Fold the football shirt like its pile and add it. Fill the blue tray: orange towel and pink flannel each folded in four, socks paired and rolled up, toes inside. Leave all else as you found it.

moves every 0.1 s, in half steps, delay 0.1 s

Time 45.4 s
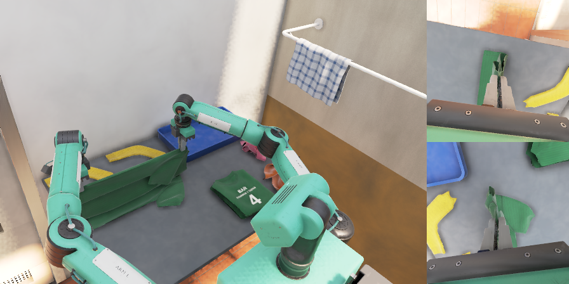C538 R486735527500600500562500422004e573696500 L400732462500600500438500578004e427684373

R521510471505500503500 L523510472506500506500
R522522473506500506500 L522522473507500504500
R521528475506500506500 L522528473507500504500
R521532475506500506500 L522532473507500504500
R518532476506500506500 L521530475507500504500e487506467
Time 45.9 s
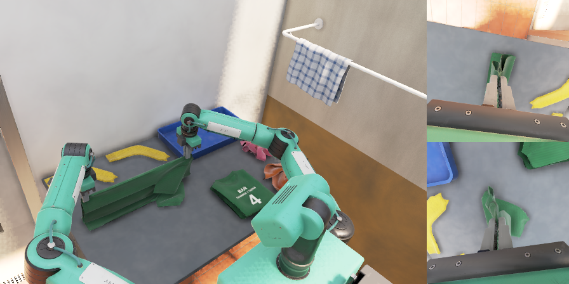C538 R492741519495600506562508422004e586700504 L407738454495600506438492578004e419684357

R518532476507500504500 L518530476506500506500
R517530478509500505500 L517530478508500507500
R519530479508500507500 L517532478509500505500
R517532478506500506500 L517530478507500504500
R516532479506500506500 L516532479506500506500
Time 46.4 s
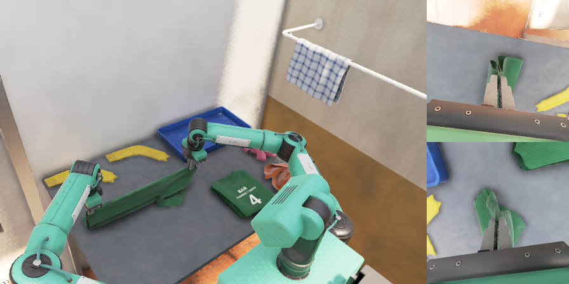C538 R496749514490599513561516423004e594704505 L411746448490599513438484577004e416685349

R515534481506500506500 L518534480506500506500
R517534482506500506500 L516534479507500504500
R515532481509500505500 L516532479509500505500
R515534481509500505500e518510501 L516532479508500507500
R515534481508500507500 L515532481508500507500e496510484
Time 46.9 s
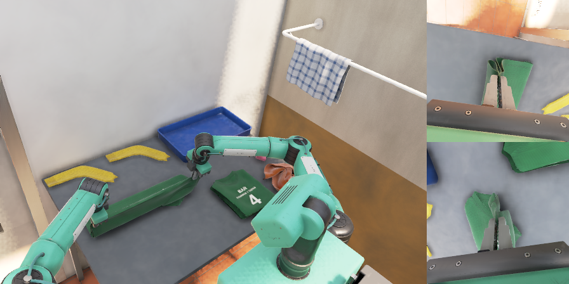C538 R500758509485597519560524424004e601708506 L415756443485597519440475576004e414689341

R514532483508500507500 L514534483508500507500
R514534483508500507500 L514534483508500507500
R514536483508500507500 L515536481508500507500
R514536483508500507500 L515534481509500505500
R514534483508500507500 L515532481509500505500
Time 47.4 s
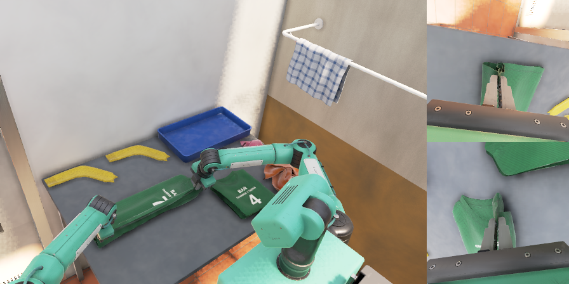C538 R504768504479594526558533426004e607712506 L419766439479594526441466574004e413692336

R515532481509500505500 L515532481508502507500
R514528483507500504500 L514528483506502506500
R513524485504500505500 L512524484504500505500
R511518488504500505500 L510518487505500503500
R509512489 L510512490503500502500
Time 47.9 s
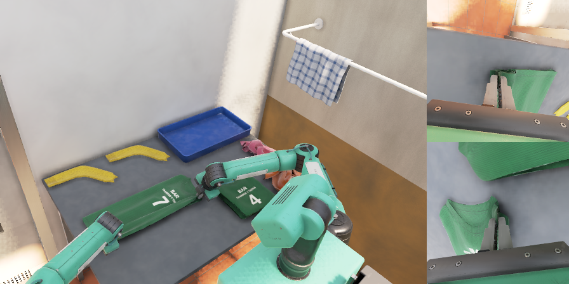C538 R507776500475591532556541428004e611716505 L422774435474591532444459572004e412697331

R504506493502500501500 L507504492
L502500497
R503498499
hold
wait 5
R502500497 L502500497
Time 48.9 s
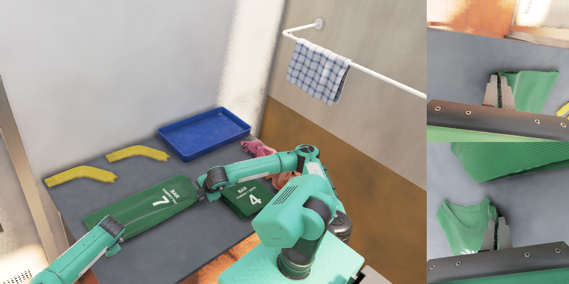C538 R508778499474591533556542429004e612718505 L423775434474591533444458571004e412698330

R506502494 L503500495
R507502492 L505500496
R507500492 L505500496501500503500
hold
hold
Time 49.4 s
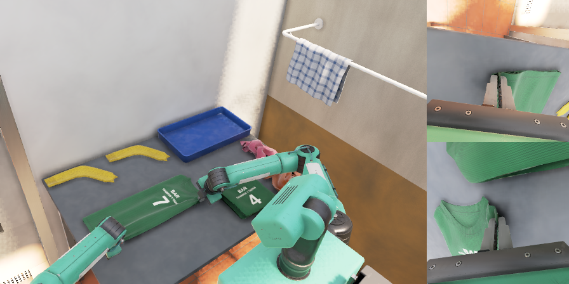C538 R509778498474591533556542429004e613718505 L423776433473590533444457571004e412698329

hold
hold
R501498498500500500518 L501500498500500500518
hold
L501498498
hold
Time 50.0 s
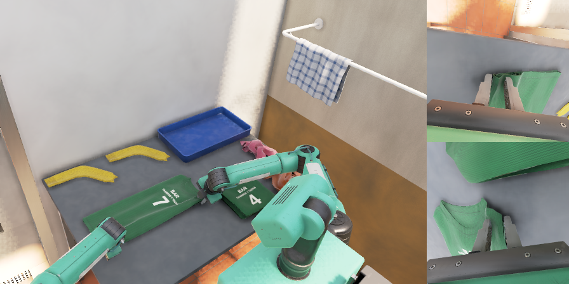C538 R509778498474591533556542429022e613718505 L423776433473590533444457571022e411698329

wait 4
R509482492502500501500 L509480489e501484494
R516462484 L517462482
R520452477499504502500 L518450480498502499500
R517452475496508502500 L515452486495508497500
R510460478495516504500 L507464492490518497500
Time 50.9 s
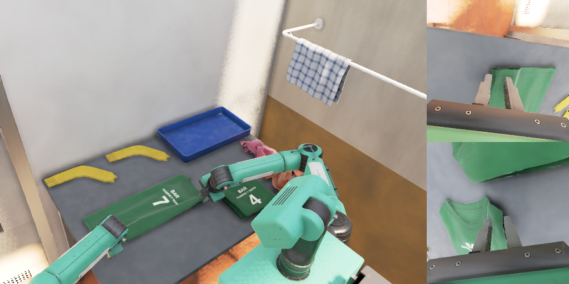C538 R512770494474591533554542428022e615715505 L426768429474591533445458572022e412693325

R501468478493524508500 L501472498486526497500
R495474472491528508500 L498476503485528498500
R488476468491528508500 L498478503485528498500
R481478464491526508500 L495482504485528498500
R474478460491526508500 L492482507485528498500
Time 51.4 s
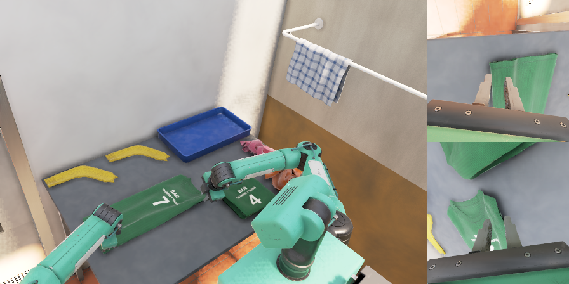C538 R512763488475591532535540415022e611714506 L426762430482595526462469587022e412690326

R467480456491526508500e443496500 L490484510485530498500
R462484453491526508500 L487486515486530497500
R455486449491526508500 L482490520486528497500
R452490447491526508500 L480492523485528498500
R453492450492524509500 L478492527487526499500
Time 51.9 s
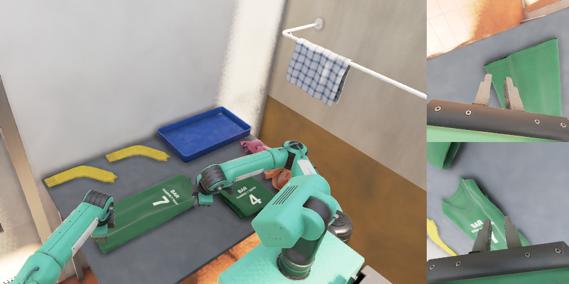C538 R500758474476592530507532406022e591715505 L422758434492599515489484598022e413688336

R457494455493522508500 L477494524487522499500
R463496463494516506500 L481496521491516500500
R472498472497510505500 L486498517494512499500
R486498485498506503500 L492498509
hold
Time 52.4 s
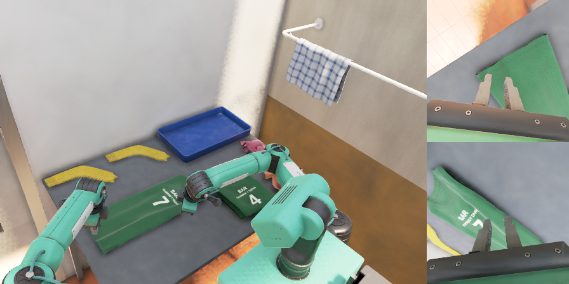C538 R490758464475592529490527404022e579717502 L416757440495600506506494600022e415688344

hold
hold
hold
L501498498
hold
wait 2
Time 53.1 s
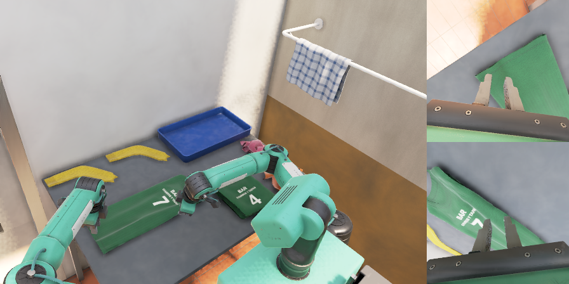C538 R490757464475593529490527404022e579717502 L416757440495600507506494600022e415688344

B501496500
B502484500
R505500503 B505469500
B507456500
R508500507 B508449500
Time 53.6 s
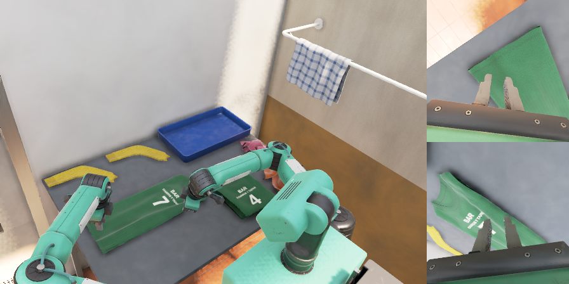C538 R496757471475592529490527404022e584717507 L422757447495600507506493600022e419688349

B508449500
B507456500
B505469500
B502484500
hold
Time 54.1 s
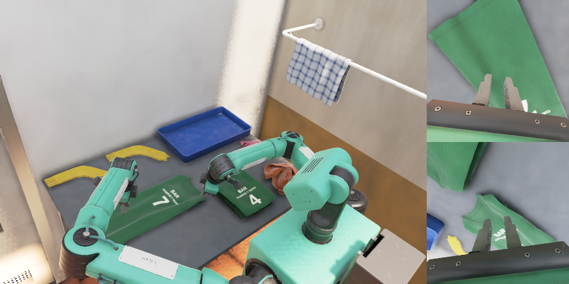C538 R511758490475593528490526404022e599717526 L438757466495600506506494600022e435688368

hold
hold
hold
hold
hold
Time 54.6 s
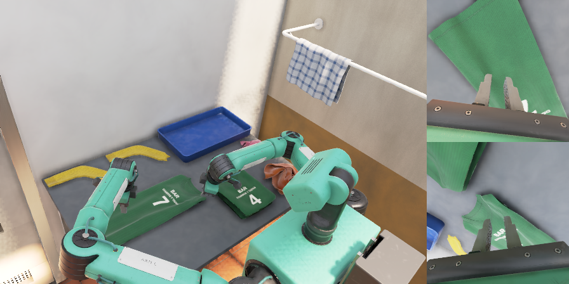C538 R511758490475593529490527404022e600717527 L437757465495600507506494600022e436688369

hold
R490498490499506502533 L500498512498508499533
R476500482497514505500 L500498528498516496500
R464502475494522506500 L502500540496522495500
R455502470493526508500 L503502548494528494500
